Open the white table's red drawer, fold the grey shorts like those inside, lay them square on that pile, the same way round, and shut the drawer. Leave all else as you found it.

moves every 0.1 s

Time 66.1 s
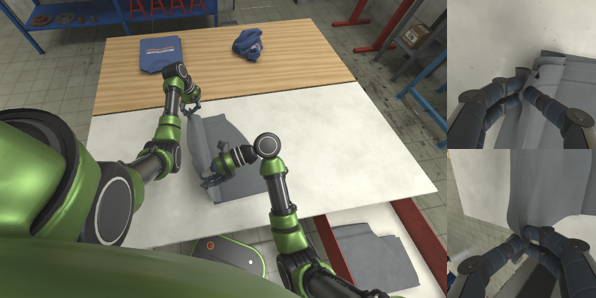C560 R486663307447584484580555523000t500497644i512510646m488508646e551659242 L457692406479598493593522529000t500511644i512493647m488494646e453642318 E520560

R499499498
hold
R497499497
hold
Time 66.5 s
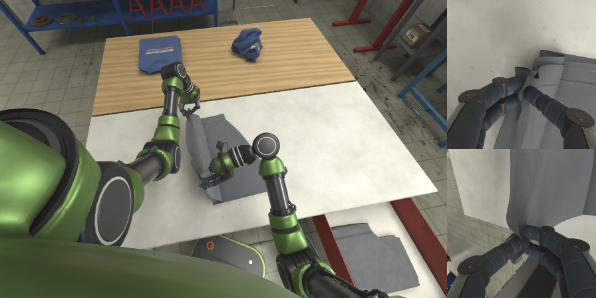C560 R484663307447584484580555523000t500497644i512510646m488508646e549659242 L456692405479598493593522529000t500511644i512493647m488494646e451642318 E520560

hold
hold
hold
hold
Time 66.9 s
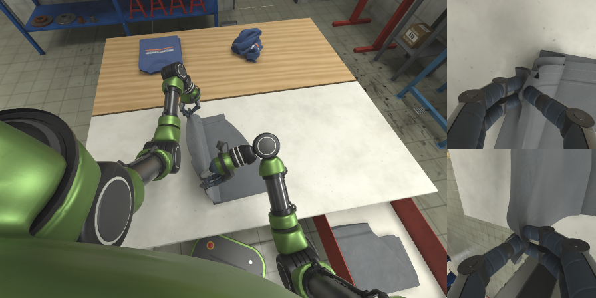C560 R484663307447583484580555523000t500497644i512510646m488508646e549659242 L456692405479598493593522529000t500511644i512493647m488494646e451642318 E520560

hold
hold
hold
hold
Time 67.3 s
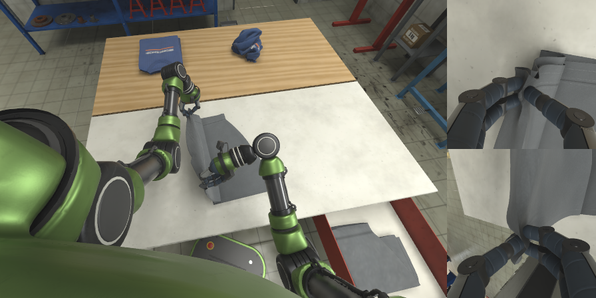C560 R484663307447583484580555523000t500497644i512510646m488508646e549659242 L456692406479598493593522529000t500511644i512493647m488494646e451642318 E520560

hold
hold
hold
hold
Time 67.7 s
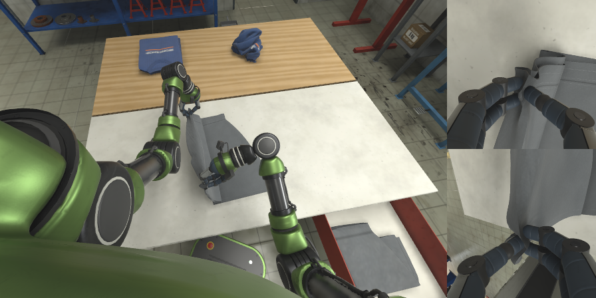C560 R484663307447583484580555523000t500497644i512510646m488508646e549659242 L456692405479598493593522529000t500511644i512493647m488494646e451642318 E520560

hold
hold
hold
hold
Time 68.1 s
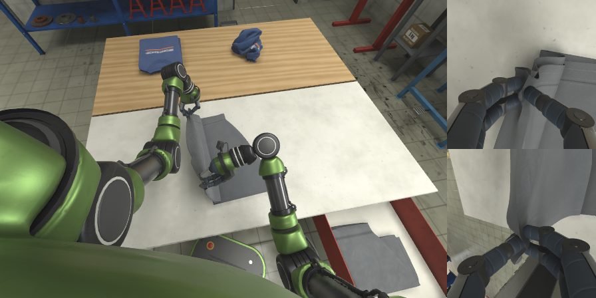C560 R484663307447583484580555523000t500497644i512510646m488508646e549659242 L456692406479598493593522529000t500511644i512493647m488494646e451642318 E520560

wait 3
R500498499 L500497499
R499495499 L500495499
R497492499 L499492499501500499500
R495490499500500501500 L499489499501500498500
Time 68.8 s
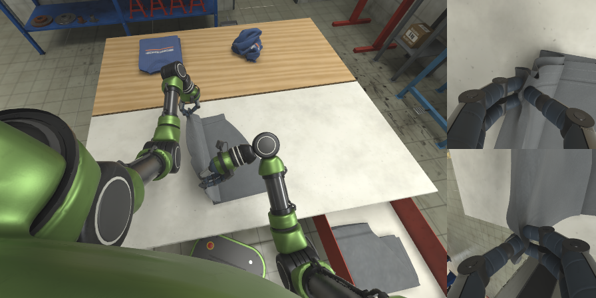C560 R484663307447583484580555523000t500497644i512510646m488508646e549659242 L456691406479598493593522529000t500511644i512493647m488494646e451642318 E520560

R493487498 L498487499501500497500
R492486498500500502500 L497485499501500497500
R492484499 L497484499501500497500
R492484499500500502500 L497484499501500497500
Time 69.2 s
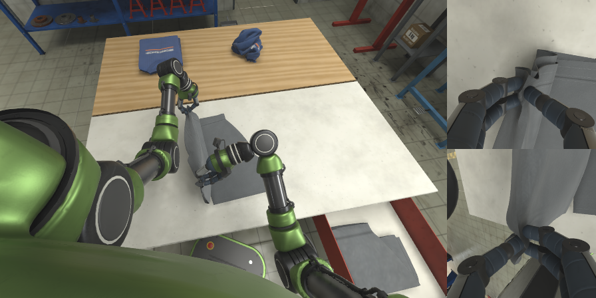C560 R481658307446583484579556523000t500497644i512510646m488508646e548658244 L455687406482598495594518529000t500511644i512493647m488494646e450642318 E520560

R493484499 L497485500
R493486499500500502500 L497486500501500498500
R495489499 L498488499501500498500
R496492499 L499491499
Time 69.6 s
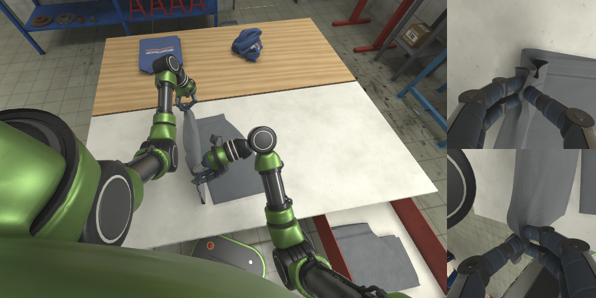C560 R479654307445582484578558523000t500497644i512510646m488508646e547658246 L454683406485599496594516529000t500511644i512493647m488494646e449641318 E520560

L500494499
hold
R500498499
hold
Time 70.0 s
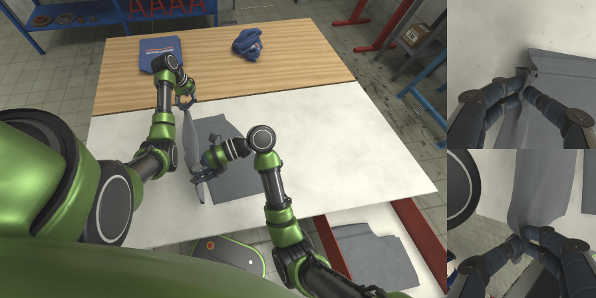C560 R478653307444582484578558523000t500497644i512510646m488508646e547657247 L454682406485599496594515529000t500511644i512493647m488494646e448641318 E520560

hold
R501499498
hold
hold
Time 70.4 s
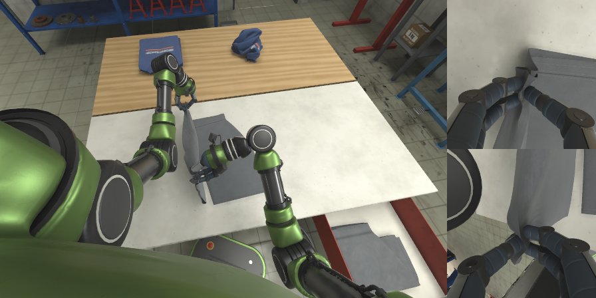C560 R478653307444582484578558523000t500497644i512510646m488508646e547657247 L454682406485599496594515529000t500511644i512493647m488494646e448641318 E520560

hold
hold
hold
hold
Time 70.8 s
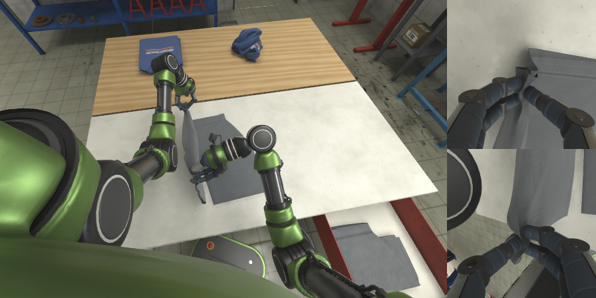C560 R478653307444582484578558523000t500497644i512510646m488508646e547657247 L454682406485599496594515529000t500511644i512493647m488494646e448641318 E520560

hold
hold
hold
hold
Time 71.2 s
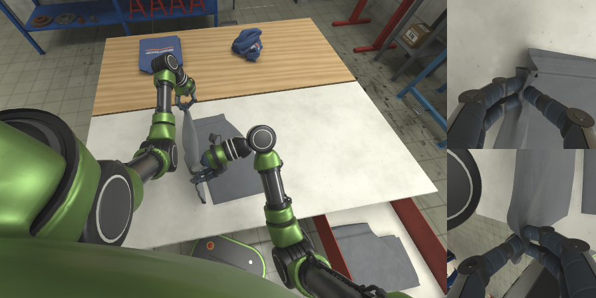C560 R478653307444582484578558523000t500497644i512510646m488508646e547657247 L454682406485599496594515529000t500511644i512493647m488494646e448641318 E520560

hold
hold
hold
hold
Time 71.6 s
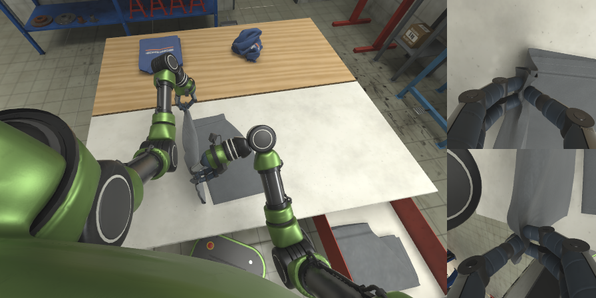C560 R478653307444582484578558523000t500497644i512510646m488508646e547657247 L454682406485599496594515529000t500511644i512493647m488494646e448641318 E520560

hold
hold
hold
hold
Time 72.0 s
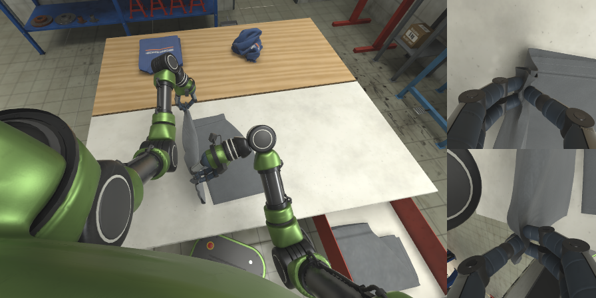C560 R478653307444582484578558523000t500497644i512510646m488508646e547657247 L454682406485599496594515529000t500511644i512493647m488494646e448641318 E520560

hold
R498502498 L500499499
R496506497 L500500499500499500500
R494511496 L499502499
R493515496500499500500 L499504499499498501500
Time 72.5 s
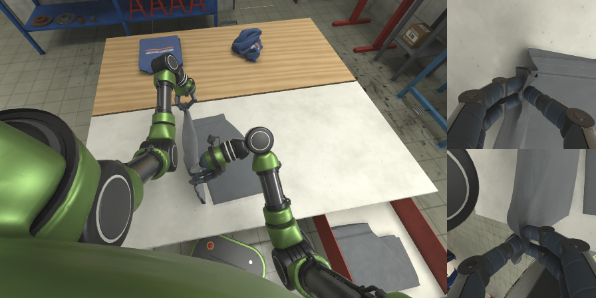C560 R477655307444582484578558523000t500497644i512510646m488508646e546658246 L453682406485599495594515530000t500511644i512493647m488494646e448641318 E520560

R494520496 L500506500
R497524497 L502507500499499503500
R503526498500500499500 L506509501499499504500
R508525500500500498500 L511510501498500505500
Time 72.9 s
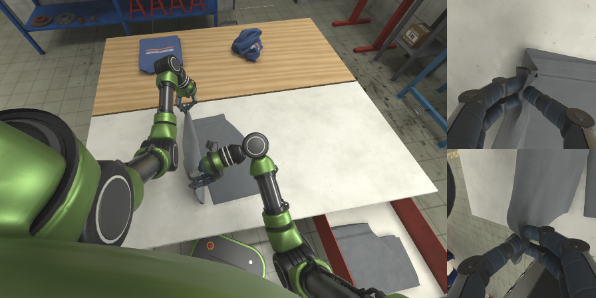C560 R476663306445582483578557524000t500497644i512510646m488508646e547658244 L454685406482598494593519531000t500511644i512493647m488494646e449641319 E520560

R515521502 L513510501499500505500
R520517503501500498500 L514510502499500505500
R524515504501500498500 L514510502499500504500
R525514505501500498500 L514509502499500504500
